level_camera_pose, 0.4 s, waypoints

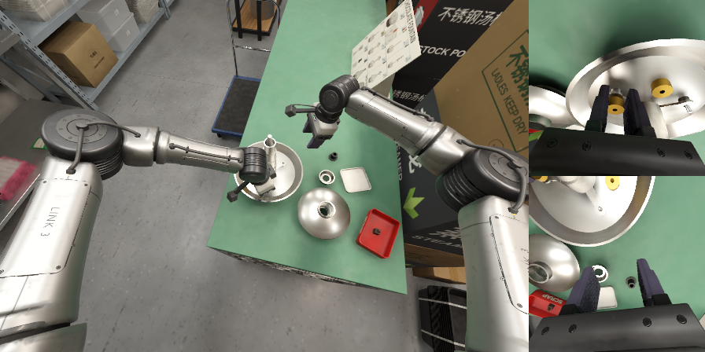R 152 527 391, -19 98 -2, -14 0 99, 52. L 1 623 262, 18 98 8, -43 0 90, 22. Base. Camera 716, 0 90 43, 100 0 0
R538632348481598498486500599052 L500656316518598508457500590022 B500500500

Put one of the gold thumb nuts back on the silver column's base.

L500656316518598508457500590033
